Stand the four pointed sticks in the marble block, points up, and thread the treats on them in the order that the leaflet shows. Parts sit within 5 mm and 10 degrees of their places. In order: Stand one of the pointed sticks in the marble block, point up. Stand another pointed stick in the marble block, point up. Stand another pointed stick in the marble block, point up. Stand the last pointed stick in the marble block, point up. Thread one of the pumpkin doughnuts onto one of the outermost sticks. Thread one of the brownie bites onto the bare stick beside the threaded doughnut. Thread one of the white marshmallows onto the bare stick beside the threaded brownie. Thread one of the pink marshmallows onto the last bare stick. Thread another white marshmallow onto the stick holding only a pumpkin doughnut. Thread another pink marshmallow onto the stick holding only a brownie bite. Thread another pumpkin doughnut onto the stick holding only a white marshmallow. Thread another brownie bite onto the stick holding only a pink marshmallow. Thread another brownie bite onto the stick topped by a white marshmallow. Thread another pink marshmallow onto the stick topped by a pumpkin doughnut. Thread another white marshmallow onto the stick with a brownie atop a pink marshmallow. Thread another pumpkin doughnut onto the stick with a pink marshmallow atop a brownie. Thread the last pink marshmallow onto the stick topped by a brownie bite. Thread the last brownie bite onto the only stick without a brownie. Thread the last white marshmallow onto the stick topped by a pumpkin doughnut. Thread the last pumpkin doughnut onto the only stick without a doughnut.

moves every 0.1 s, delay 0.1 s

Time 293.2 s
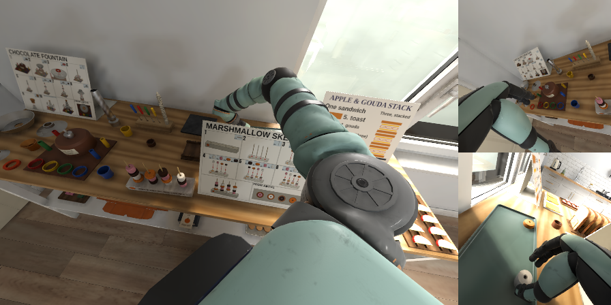C551 R526636395513594530592500461040t513513604i518565605m503566605e534548349 L412521282500600500563500422081t513510603i518411604m503410605e392496200 E461547

hold
R500498499
R499498498
hold
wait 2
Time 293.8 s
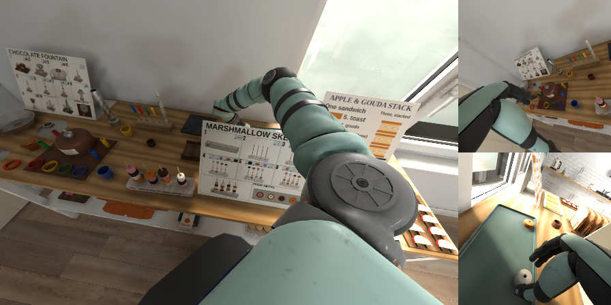C551 R525636395513594530592500461040t513513604i518565605m503566605e534548349 L412521282500600500563500422081t513510603i518411604m503410605e392496200 E461547

R503505498t500505500i500495500m500495500
R506513497
R505516497t500505500i500495500m500495500
R503515497500500501500t500504500i500495500m500495500
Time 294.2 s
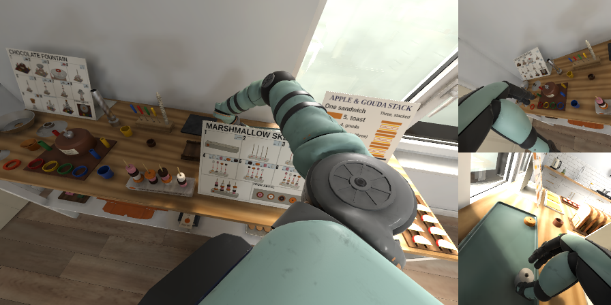C551 R527640395513594530592500460032t513517604i518561605m503562605e534550349 L412521282500600500563500422081t513510603i518411604m503410605e392496200 E461547

R502510498t500504500i500495500m500495500
R501504499t500504500i500495500m500495500
Rt500504500i500495500m500495500
Rt500504500i500495500m500495500
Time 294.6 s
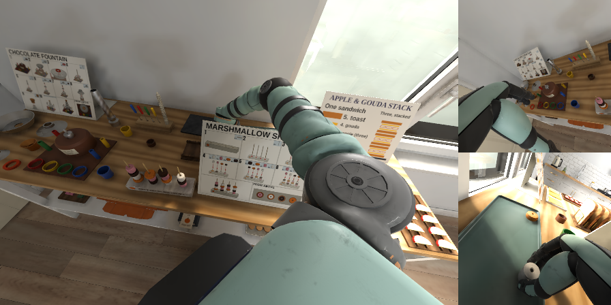C551 R527645394513595530592500460023t513521605i518556605m503556605e533554348 L412521282500600500563500422081t513510603i518411604m503410605e392496200 E461547

Rt500501500i500499500m501500500
R500497499t500506499i500497499m500500499
R500487499i500498499
R499476499500499500500t500507498i500496499m500497499
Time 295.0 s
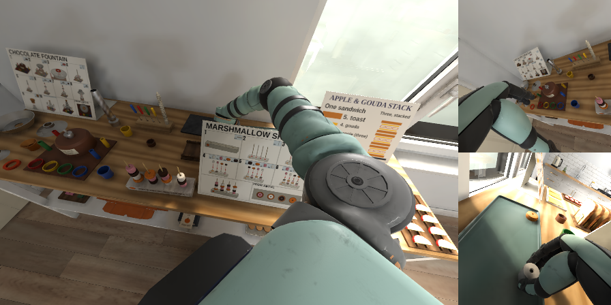C551 R527644394513595530592500461021t513522605i518554605m503555605e534554348 L412521282500600500563500422081t513510603i518411604m503410605e392496200 E461547

R488471503500495500500
R475470507500491500500i500495499
R463476511500486499500
R456482514500483499500
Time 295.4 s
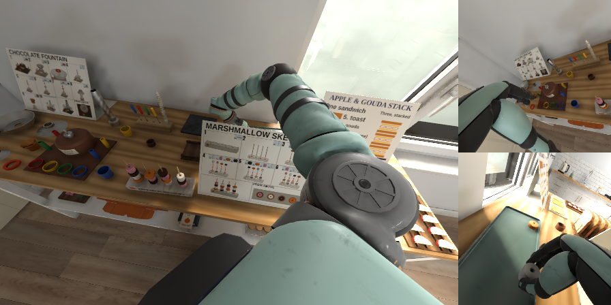C551 R519632397509595531595501470019t513523604i518553605m504554605e532546349 L412521282500600500563500422081t513510603i518411604m503410605e392496200 E461547

R454485513500482500500
R454485510500482500500
R455485505501482500500
R455485499501482501500
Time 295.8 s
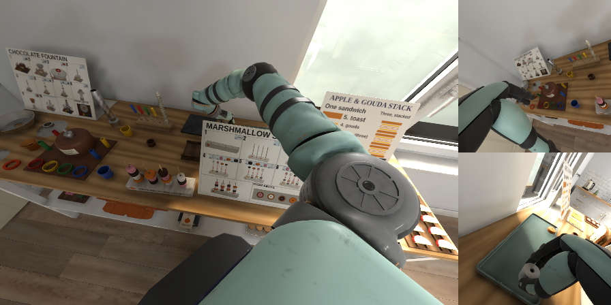C551 R499626402502595532600499497018t513523604i518553605m504554605e520545346 L412521282500600500563500422081t513510603i518411604m503410605e392496200 E461547

R456486492500482501500
R456487487500482500500
R456488481501482500500
R457488476500482501500
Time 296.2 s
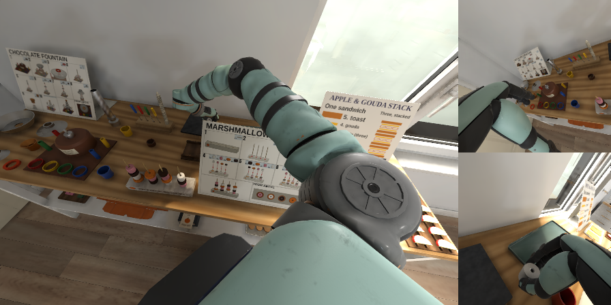C551 R479621399493595531597499524018t513523604i518553605m504554605e511542343 L412521282500600500563500422081t513510603i518411604m503410605e392496200 E461547

R459487473500482501500t502505500
R460487470500482500500
R463487468500482500500
R466487465500482500500
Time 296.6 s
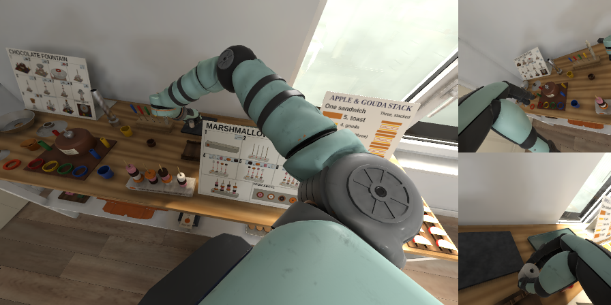C551 R460616387484595528587500550018t514523605i518553605m504554605e505536339 L412521282500600500563500422081t513510603i518411604m503410605e392496200 E461547

R469486463500482501500
R472486460499482501500
R475486458499482500500e493487492
R478486457500483500500e492489492
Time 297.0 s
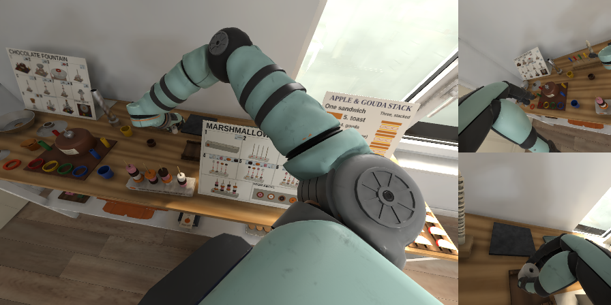C551 R446611370476594523569500572018t514523605i518553605m504554605e501528335 L412521282500600500563500422081t513510603i518411604m503410605e392496200 E461547

R481486455500483500500
R483487454499482500500
R483485454499482500500
R484486455499484500500t500506498
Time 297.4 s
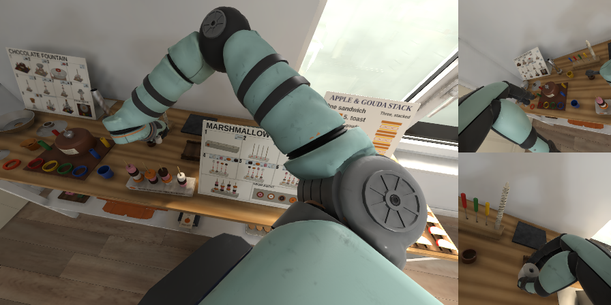C551 R437605350471594516548500588018t514523605i518553605m504554605e498521331 L412521282500600500563500422081t513510603i518411604m503410605e392496200 E461547

R487489463500486500500
R491491473500490500500
R496495485499495500500
R500497495499498500500
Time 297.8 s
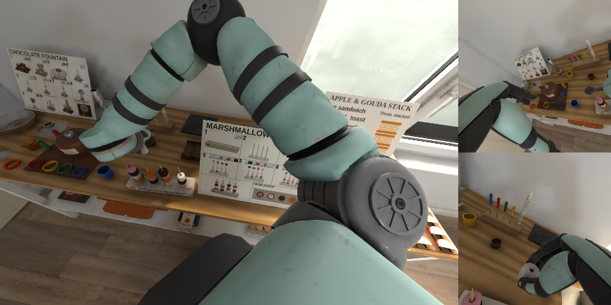C551 R432601335469595510531499595018t514523604i518553605m504554605e495516326 L412521282500600500563500422081t513510603i518411604m503410605e392496200 E461547

hold
hold
hold
hold
R502499500
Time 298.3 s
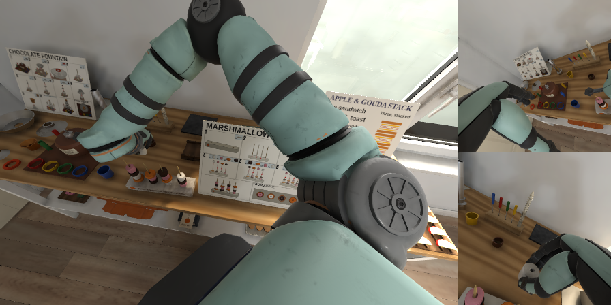C551 R432601334469595509530500595018t514523604i518553605m504554605e495516326 L412521282500600500563500422081t513510603i518411604m503410605e392496200 E461547

hold
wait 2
R502499491
R502500482
R502502481
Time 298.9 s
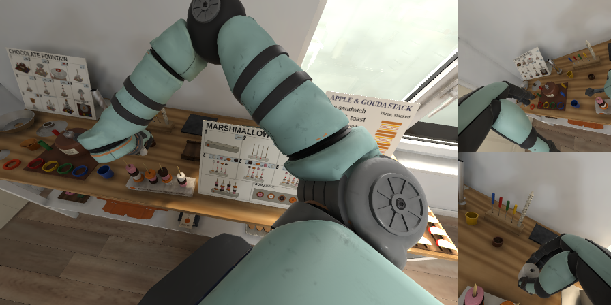C551 R432601333469595509530500595018t514523604i518553605m504554605e495516325 L412521282500600500563500422081t513510603i518411604m503410605e392496200 E461547

R502504485
R502505492
R502505498
R501505500
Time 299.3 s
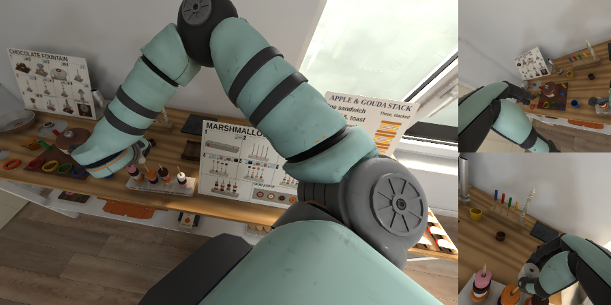C551 R432603327469595510530500595018t514523604i518553605m504554605e492516323 L412521282500600500563500422081t513510603i518411604m503410605e392496200 E461547

R501507500
R501514500
R500522501
R499527501
